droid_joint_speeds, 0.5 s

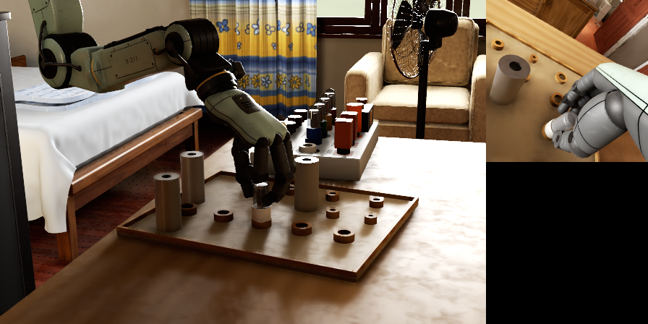R joints 24 10 96 1 -69 -2, 607 -214 68, 0 0 -100, 92 -38 0, 27, tips 20 33 148, 31 79 150, 8 78 150, -13 48 79. Torso joints 737. Camera 911 -1252 433, -29 91 -28, 95 30 -2

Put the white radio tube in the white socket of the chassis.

[0.00, 0.00, 0.00, 0.00, 0.00, 0.00, 0.82, 0.000, -0.001, 0.000, 0.000, -0.010, 0.000, 0.000, -0.003, -0.001, 0.000, 0.000, 0.000, 0.000]
